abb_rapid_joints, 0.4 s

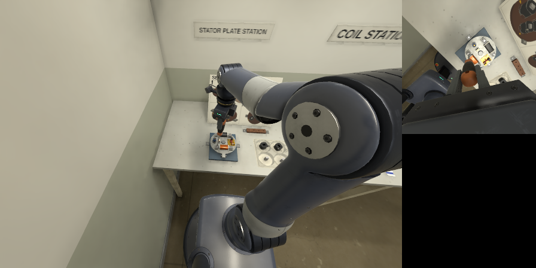R joints -17 15 91 0 74 -52, 421 110 1083, -1 1 -100, 93 -37 -1, 31. Torso joints 513. Base. Head 6 53. Camera 15 161 1531, 60 6 -79, 10 -100 0
MoveAbsJ [-16.6,14.7,91.3,0.5,74.3,-52.0], vmax, fine, tool0;
g_MoveTo 31.1;
Set_torso [512.9];
Set_base [0.0,0.0,0.0];
Set_head [5.6,52.6];

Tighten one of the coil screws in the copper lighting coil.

MoveAbsJ [-16.9,14.5,91.4,0.4,74.3,-105.6], vmax, fine, tool0;
g_MoveTo 0.0;
Set_base [0.0,0.1,0.0];
Set_head [5.5,52.6];
